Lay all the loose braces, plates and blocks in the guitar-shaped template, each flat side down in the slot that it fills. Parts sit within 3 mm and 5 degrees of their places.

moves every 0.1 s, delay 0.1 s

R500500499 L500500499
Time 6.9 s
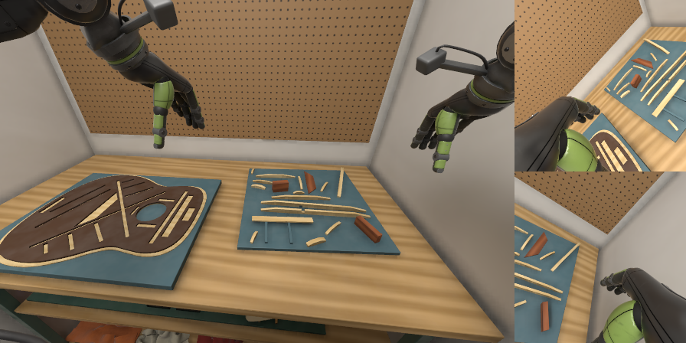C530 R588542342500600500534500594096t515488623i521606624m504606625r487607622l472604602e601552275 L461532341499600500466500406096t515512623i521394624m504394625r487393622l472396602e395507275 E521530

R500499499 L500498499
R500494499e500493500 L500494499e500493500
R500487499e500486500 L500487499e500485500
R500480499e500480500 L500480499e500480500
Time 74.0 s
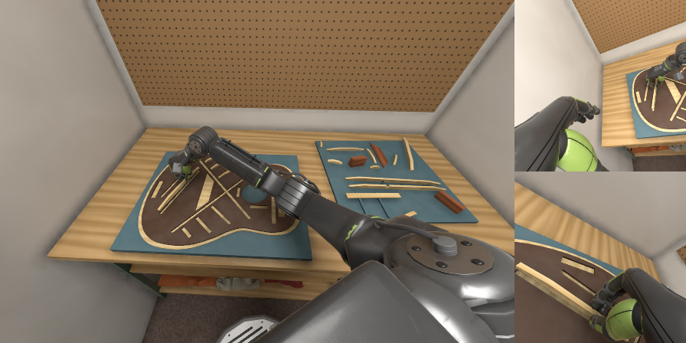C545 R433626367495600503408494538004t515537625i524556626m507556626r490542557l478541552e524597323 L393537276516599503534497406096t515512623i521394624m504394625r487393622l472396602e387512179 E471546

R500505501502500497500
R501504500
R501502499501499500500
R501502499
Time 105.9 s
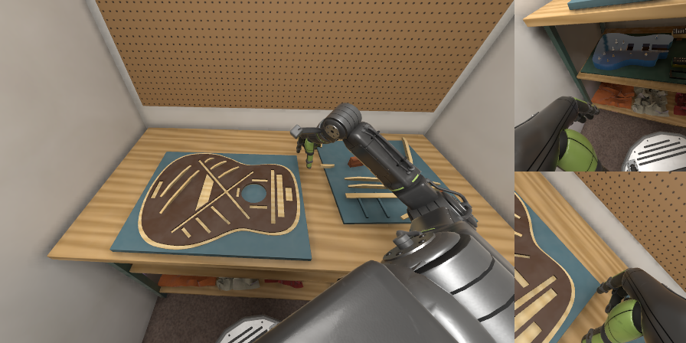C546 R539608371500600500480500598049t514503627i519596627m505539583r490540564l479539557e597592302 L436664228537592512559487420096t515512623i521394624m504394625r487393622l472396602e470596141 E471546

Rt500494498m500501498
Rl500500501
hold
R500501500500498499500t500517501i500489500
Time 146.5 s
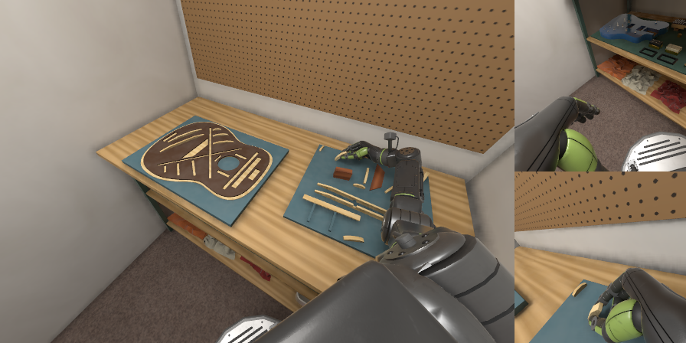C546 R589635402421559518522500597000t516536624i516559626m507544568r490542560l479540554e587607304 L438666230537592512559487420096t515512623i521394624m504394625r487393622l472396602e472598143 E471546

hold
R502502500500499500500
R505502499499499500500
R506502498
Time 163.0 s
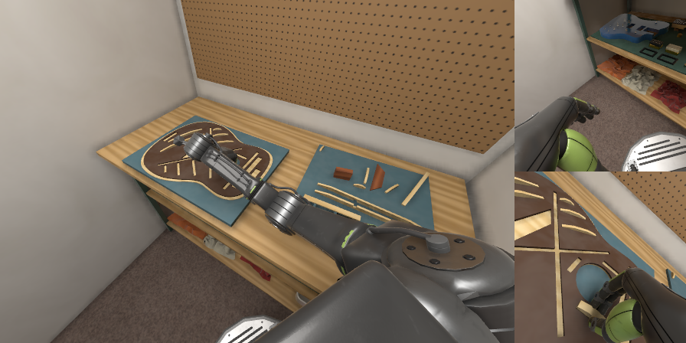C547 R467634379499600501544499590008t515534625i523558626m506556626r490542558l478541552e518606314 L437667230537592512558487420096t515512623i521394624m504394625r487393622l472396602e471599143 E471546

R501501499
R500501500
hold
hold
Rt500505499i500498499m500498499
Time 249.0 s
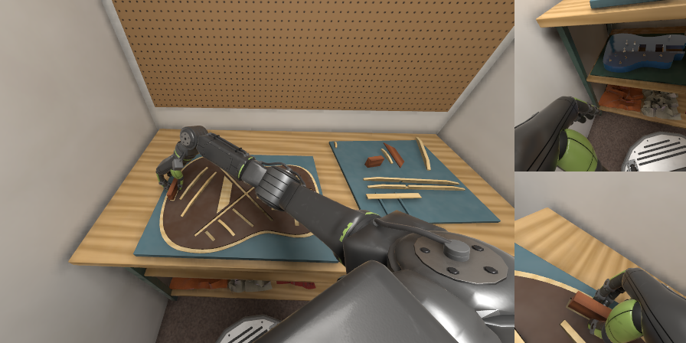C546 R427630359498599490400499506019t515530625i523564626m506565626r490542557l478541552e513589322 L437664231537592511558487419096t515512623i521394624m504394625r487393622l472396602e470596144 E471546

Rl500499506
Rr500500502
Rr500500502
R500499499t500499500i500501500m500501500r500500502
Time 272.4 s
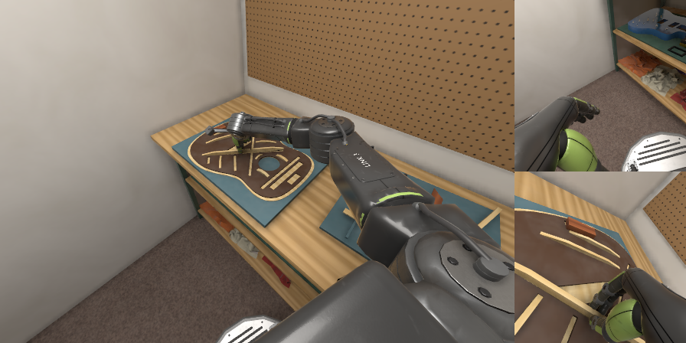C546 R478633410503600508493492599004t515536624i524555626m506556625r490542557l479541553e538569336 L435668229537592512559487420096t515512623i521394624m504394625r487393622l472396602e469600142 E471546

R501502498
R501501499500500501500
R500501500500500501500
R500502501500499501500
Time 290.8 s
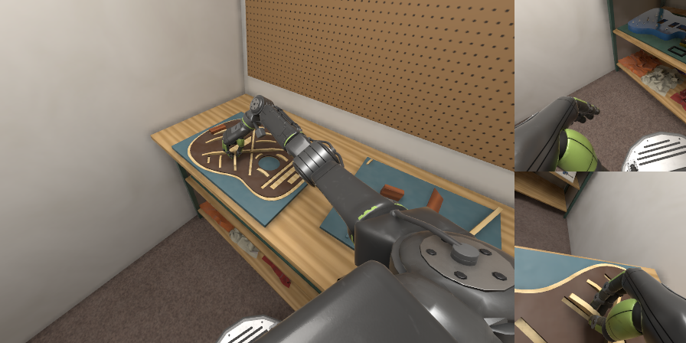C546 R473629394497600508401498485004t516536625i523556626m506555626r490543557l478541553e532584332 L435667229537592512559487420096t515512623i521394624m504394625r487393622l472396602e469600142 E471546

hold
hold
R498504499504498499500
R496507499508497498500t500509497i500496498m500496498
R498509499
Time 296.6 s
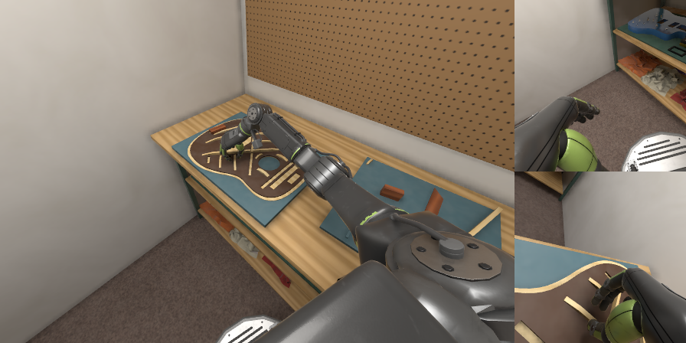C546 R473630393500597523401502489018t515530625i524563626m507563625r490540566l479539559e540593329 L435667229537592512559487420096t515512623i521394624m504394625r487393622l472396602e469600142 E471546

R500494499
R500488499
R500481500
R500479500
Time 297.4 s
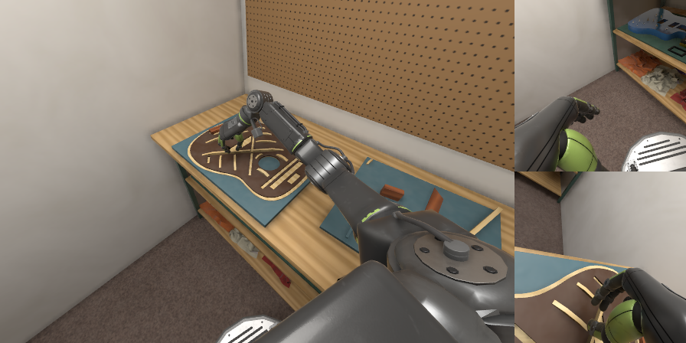C546 R473620393500597523401502489018t515530625i524563626m507563625r490540566l479539559e541589331 L435667229537592512559487420096t515512623i521394624m504394625r487393622l472396602e469600142 E471546

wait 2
Rt500499500i500502500
Rt499490502i499513502m499494496
Rt499476502i496528502m498482477
Rt500465499i493534498m499482462
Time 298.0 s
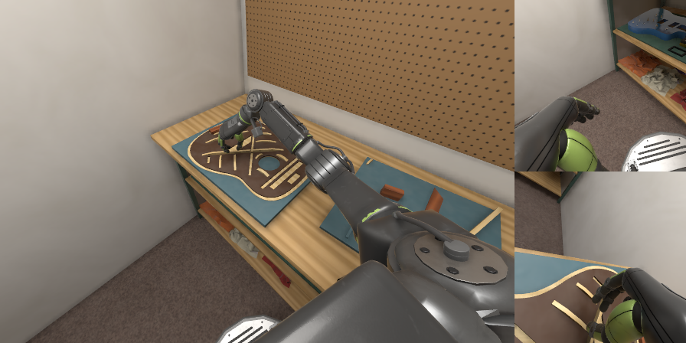C546 R473619393500597523401502489027t514524626i523572627m506558622r490540566l479539559e541589331 L435667229537592512559487420096t515512623i521394624m504394625r487393622l472396602e469600142 E471546

Rt501469497i494527496m500491461
Ri498515496m501497478
Ri498506498m501500488
hold
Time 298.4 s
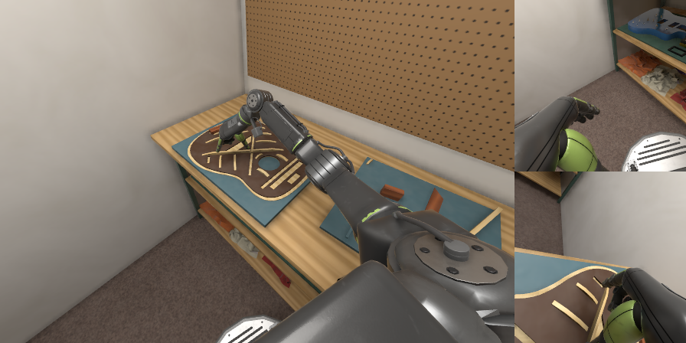C546 R473619393500597523401502489069t515489623i517603625m506543577r490540566l479539559e541589331 L435667229537592512559487420096t515512623i521394624m504394625r487393622l472396602e469600142 E471546

hold
hold
R508501498500501500500t500515501i499488501
R518501495500502500500t500516500
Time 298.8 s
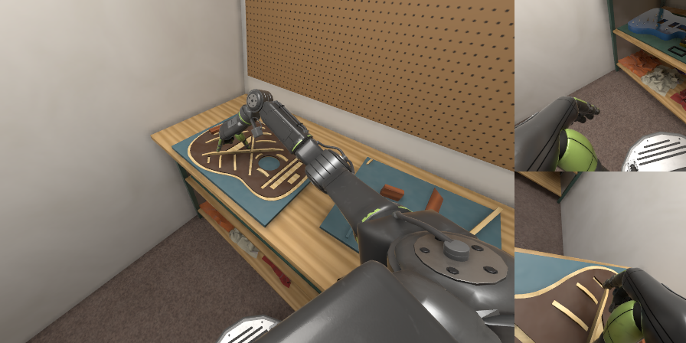C546 R473619393500597523401502489069t515489623i516603625m506544574r490540566l479539559e541589331 L435667229537592512559487420096t515512623i521394624m504394625r487393622l472396602e469600142 E471546

R530501492500504500500t500513497i500488498
R538500490499505500500t500509492i500490489
R544501488499506500500t501512484i501488482
R548501488499507500500t500508488i501492486e548505486
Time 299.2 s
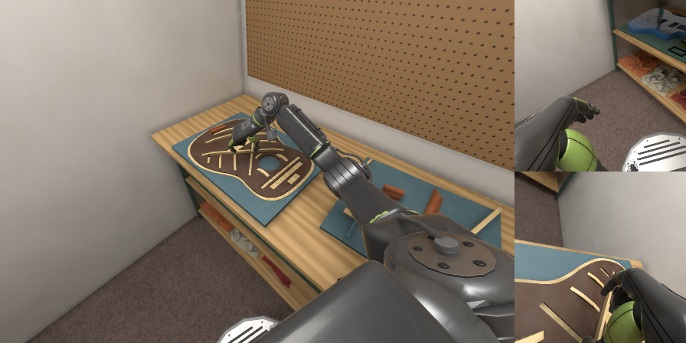C546 R489619389501597523400502497036t516511616i515581614m506544574r490540566l479539559e557594327 L435667229537592512559487420096t515512623i521394624m504394625r487393622l472396602e469600142 E471546

R550501487499507500500t500504492
R550500487499506500500t499501499i499500501
R549501487499506500500t500504499i500497500m500500497r500500498l500500498
R549501487499507500500t499500500i500500499m501500500r499500500l500499500
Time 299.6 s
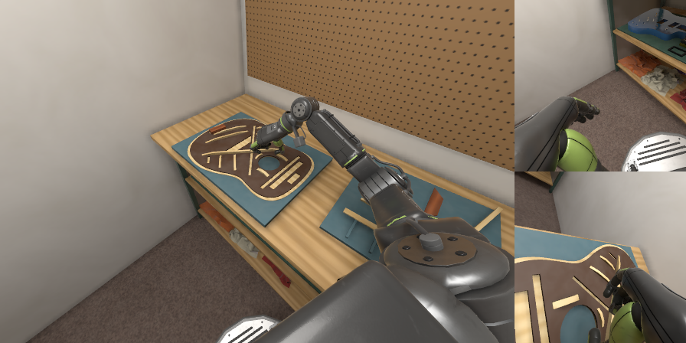C546 R509619385503597522400502506030t516516608i516578609m506544574r490540566l479539559e573594321 L435667229537592512559487420096t515512623i521394624m504394625r487393622l472396602e469600142 E471546

R549501487499507500500t500502500i501498498m500500499r500500499l500500499
R549501488499507500500t500499499i500501500m500500502r500500501l500500501
R549501488499507500500i500501500
R549501487499507500500
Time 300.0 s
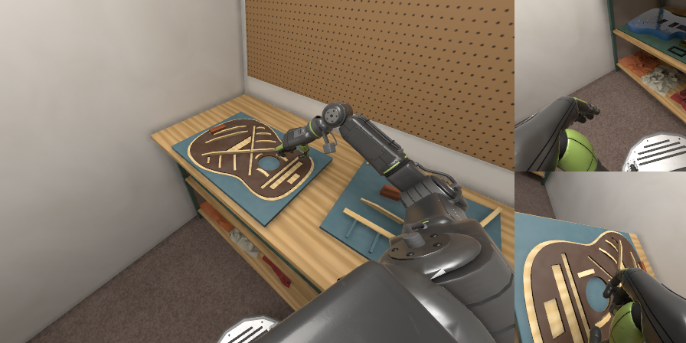C546 R531619379505598521401501517028t516517608i516577608m506543574r490540565l479539559e592590310 L435667229537592512559487420096t515512623i521394624m504394625r487393622l472396602e469600142 E471546

R548500487499507500500e530486471
R548500488499506500500e520501470
R549502488499506499500e514509470
R549502488499507499500
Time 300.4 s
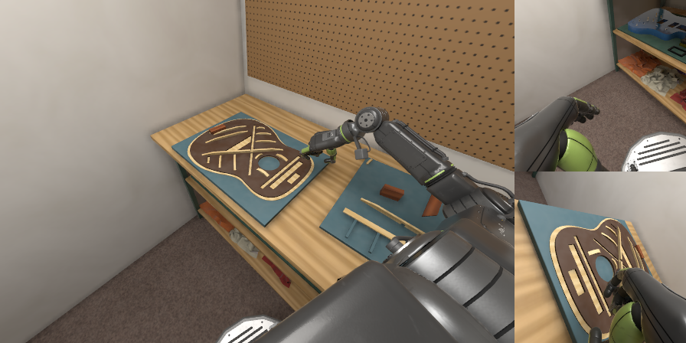C546 R553619374506598520404500526029t516516607i516577608m506544574r490540566l478539559e606585298 L435667229537592512559487420096t515512623i521394624m504394625r487393622l472396602e468600142 E471546

R549501488499507500500
R550501488499507500500
R550502488499507499500
R551502488499507499500
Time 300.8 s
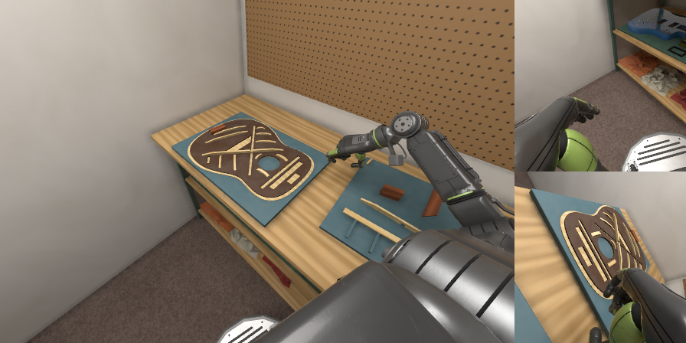C546 R574619369507598519407500536029t516516607i516577608m506544574r490540566l478539559e609591286 L435667229537592512559487420096t515512623i521394624m504394625r487393622l472396602e468600142 E471546

R550502488498507499500
R550503488498508499500
R550503488499508500500
R550502488499507500500
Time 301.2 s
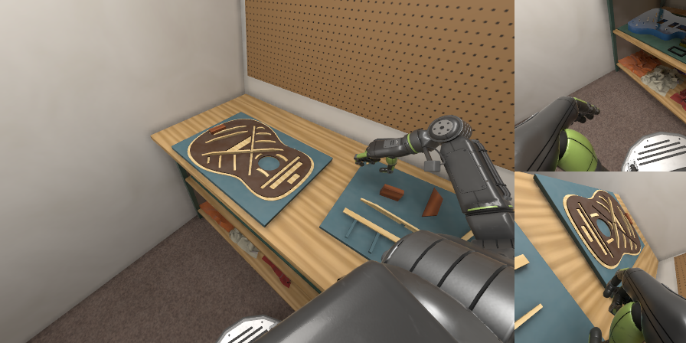C546 R599619363509598517412500548029t516516607i516577608m506544574r490540566l478539559e610595277 L435667229537592512559487420096t515512623i521394624m504394625r487393622l472396602e468600142 E471546

R550502488499507500500
R550502488499507499500
R550503488499507499500
R550502488499507500500e506489498
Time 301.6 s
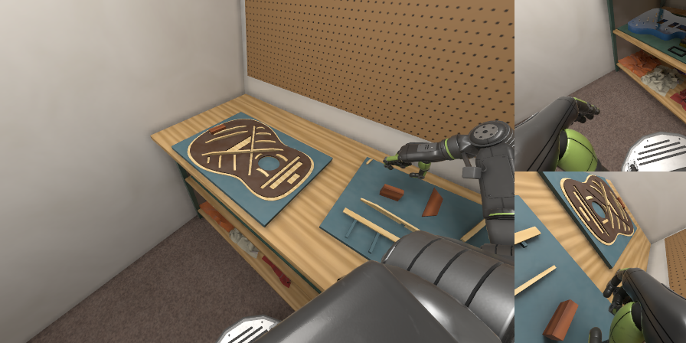C546 R621619358511598516417500556029t516516607i516577608m506544574r490540566l478539559e611593275 L435667229537592512559487420096t515512623i521394624m504394625r487393622l472396602e468600142 E471546

R550503488499507500500
R550504488499507500500
R548510489499507500500
R545516489499507499500
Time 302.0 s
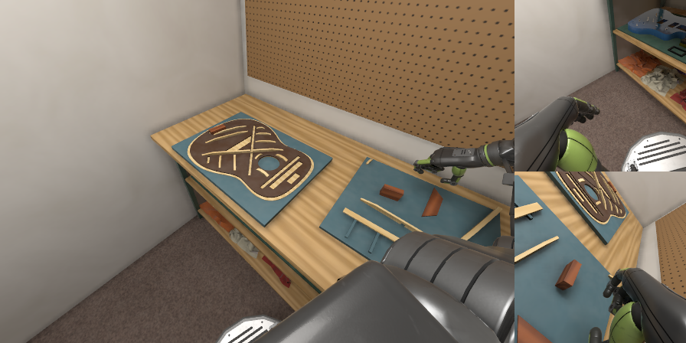C546 R643621353511598514424499565029t516516607i516577608m506544574r490540566l478539559e614587277 L435667229537592512559487420096t515512623i521394624m504394625r487393622l472396602e468600142 E471546

R535524491499506499500
R522529494
R510526497500502499500
R503519499500501499500
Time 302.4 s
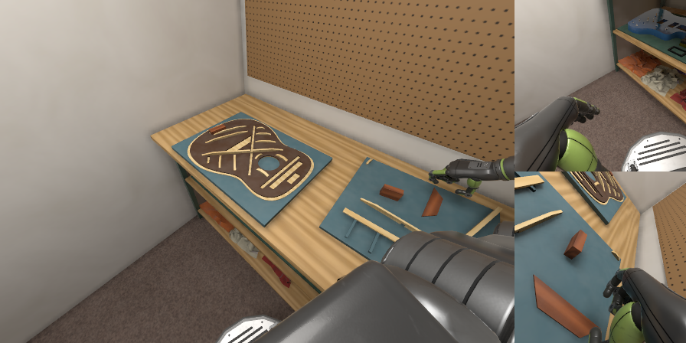C546 R654630350511598513427500569029t516516607i516577608m506544574r490540566l478539559e614584280 L435667229537592512559487420096t515512623i521394624m504394625r487393622l472396602e468600142 E471546

R500510500
hold
hold
hold
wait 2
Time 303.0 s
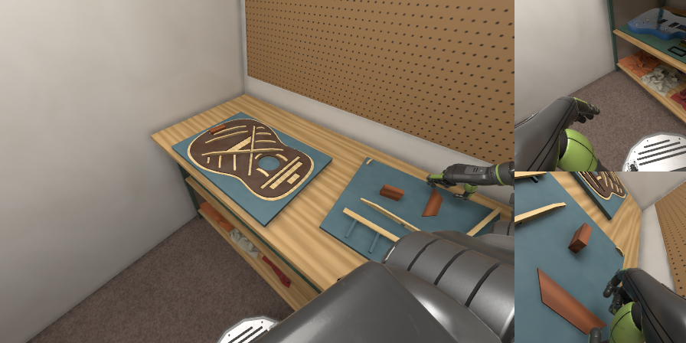C546 R654634350512598513428500569029t516516607i516577608m506544574r490540566l478539559e613585281 L435667229537592512559487420096t515512623i521394624m504394625r487393622l472396602e468600142 E471546

R498500501
hold
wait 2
R496505496500501500500
R493511491
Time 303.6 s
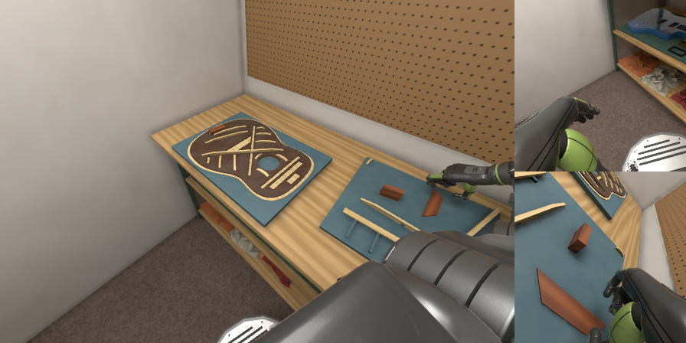C546 R654634350512598513428500569029t516516607i516577608m506544574r490540566l478539559e613585281 L435667229537592512559487420096t515512623i521394624m504394625r487393622l472396602e468600142 E471546

R493515490500502501500
R494516492
R496517495500501500500
R498516498
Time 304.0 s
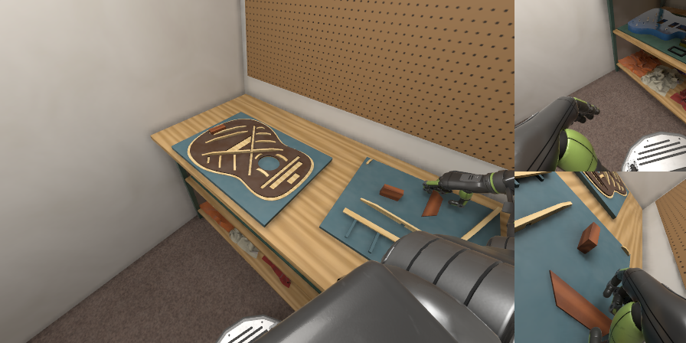C546 R652639346512599513429499571029t516516607i516577608m506544574r490540566l478539559e612591276 L435667229537592512559487420096t515512623i521394624m504394625r487393622l472396602e468600142 E471546

R499513501
R499509501
R499505500
hold
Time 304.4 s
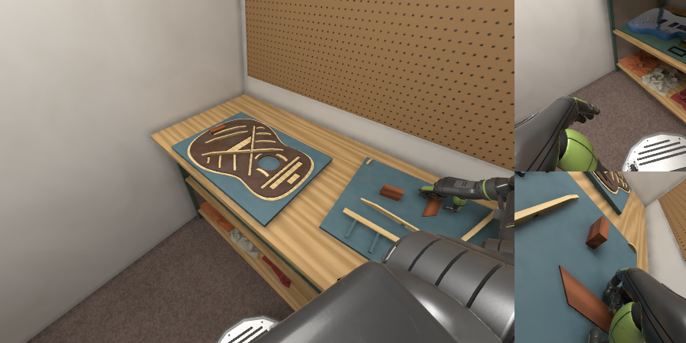C546 R652645346512598513429499571029t516516607i516577607m506544574r490540566l478539559e611593276 L435667229537592512559487420096t515512623i521394624m504394625r487393622l472396602e468600142 E471546

hold
R499501500t501504499i501495500
hold
Rt501506499
Ri500495500
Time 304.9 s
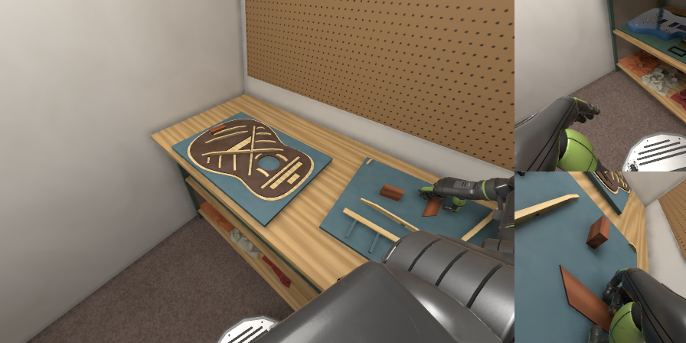C546 R652645346512598513429499571025t516519606i517574607m506544574r490540566l478539559e611593276 L435667229537592512559487420096t515512623i521394624m504394625r487393622l472396602e468600142 E471546

hold
Ri500495500
Ri500496501
Rt500503501i500496501
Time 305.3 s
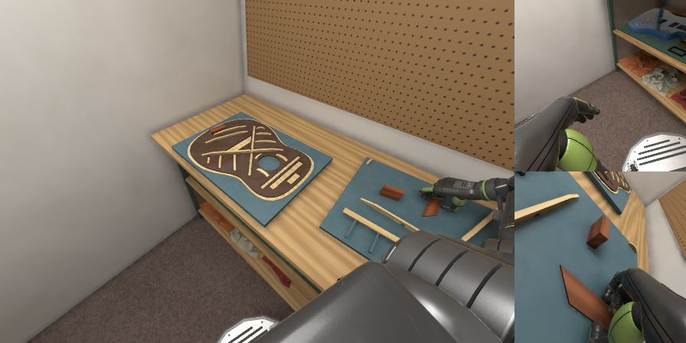C546 R652645346512598513429499571018t517523606i517569607m506544574r490540566l478539559e611593276 L435667229537592512559487420096t515512623i521394624m504394625r487393622l472396602e468600142 E471546

Rt499500500i500499500
Rt500503499i500497498m500500497r500500498l500500498
R499500500r500500497l501500497
R499496500t501504499i501495499m500500497r500500497
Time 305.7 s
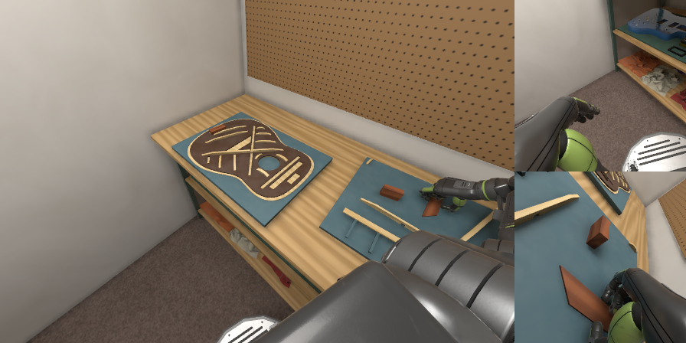C546 R652645346512598513429500571018t517523606i517569607m506544573r490540565l478539558e611593276 L435667229537592512559487420096t515512623i521394624m504394625r487393622l472396602e468600142 E471546

R499492501m500500497r500500497l501501498
R498489501t500503499i501496499m500500497r500500497l500500498
R498487500t499502499i500497499m500500497l500500498
R499484500r500501498l500501499
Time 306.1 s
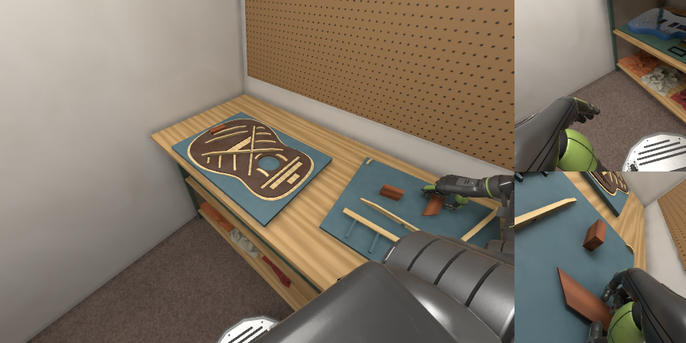C546 R651642346512598513429500571018t517523607i517569608m506544569r490540561l479540555e612592275 L435667229537592512559487420096t515512623i521394624m504394625r487393622l472396602e468600142 E471546

R499478501t500502499
R498471501r500501500
R498469500e507488496
R498470500
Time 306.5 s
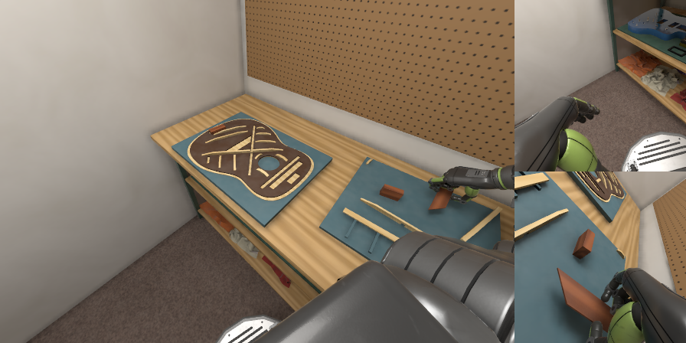C546 R652631346512598513430499571018t517524607i517569608m506544568r490541560l479541554e613590274 L435667229537592512559487420096t515512623i521394624m504394625r487393622l472396602e468600142 E471546

R498475500
R498483501
R499491501
hold
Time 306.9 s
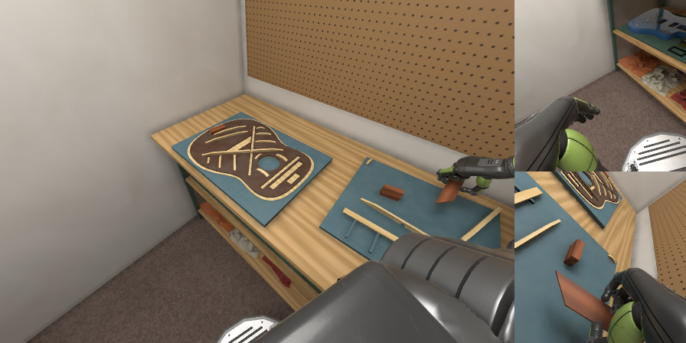C546 R652621346512598513430499571018t517524607i517569608m506544568r490541560l479541554e615586273 L435667229537592512559487420096t515512623i521394624m504394625r487393622l472396602e468600142 E471546

hold
R499500500
hold
B502501499
B507504495
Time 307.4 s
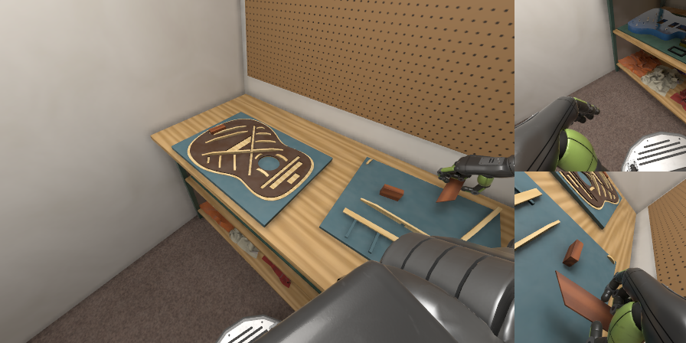C546 R652621346512598513430499571018t517524607i517569608m506544568r490541560l479541554e615586273 L434667229537592512558487420096t515512623i521394624m504394625r487393622l472396602e468600142 E471546

B515509489
B523514484
B530519479
B537522474
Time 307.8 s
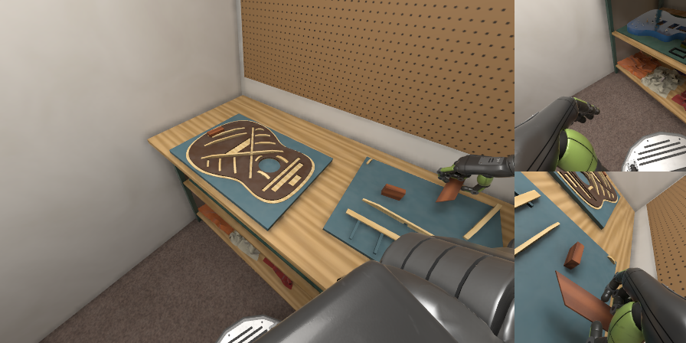C546 R653619346512598513431499572018t517524607i517569608m506544568r490541560l479541554e617583274 L434665233537592511557487419096t515512623i521394624m504394625r487393622l472396602e469598144 E471546

B543525469
B549528466
B553531463
B556533460
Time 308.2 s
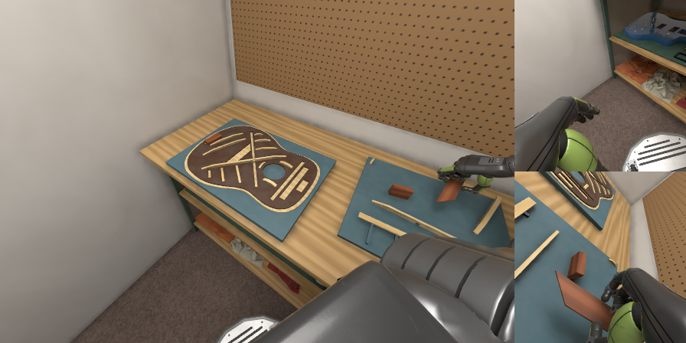C546 R648621349512598513430499572018t517524607i517569608m506544568r490541560l479541554e613586277 L430667234537592512558487419096t515512623i521394624m504394625r487393622l472396602e467600145 E471546

B558534458
B560535458
B560535458
B560534458
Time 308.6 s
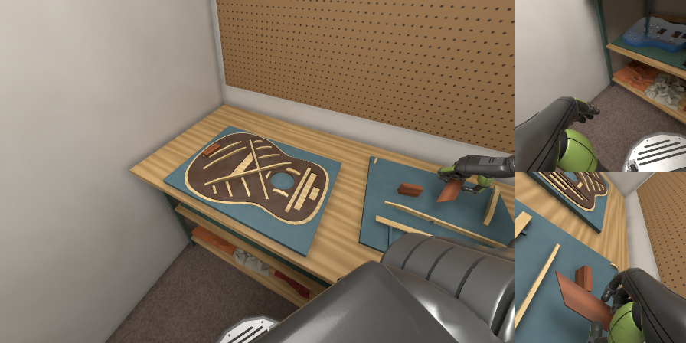C546 R652618347512598512432499574018t517524607i517569608m506544568r490541560l479541554e613583277 L431665239537592511555487418096t515512623i521394624m504394625r487393622l472396602e461597151 E471546

B557532460
B554531462
B549529465
B544526469
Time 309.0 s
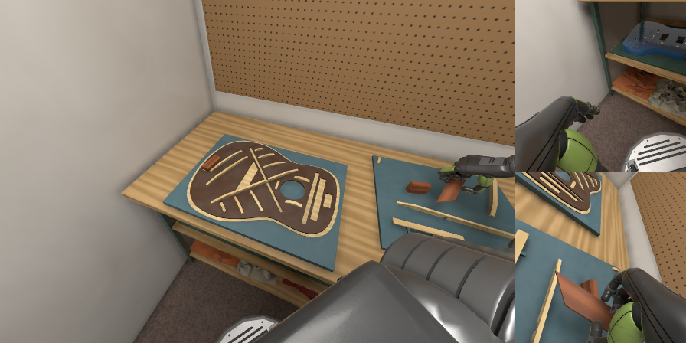C546 R653618345512598512432499573018t517524607i517569608m506544568r490541560l479541554e615583274 L433665235537592511556487418096t515512623i521394624m504394625r487393622l472396602e464597147 E471546

B538523473
B532519478
B524515483
B517510488
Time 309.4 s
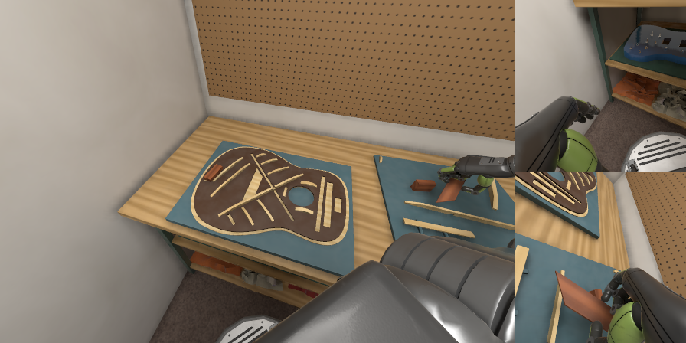C546 R655617345512598512431500572018t517524607i517569608m506544568r490541560l479541554e619582273 L436664232537592511557487419096t515512623i521394624m504394625r487393622l472396602e470596144 E471546

B509506493
hold
hold
hold
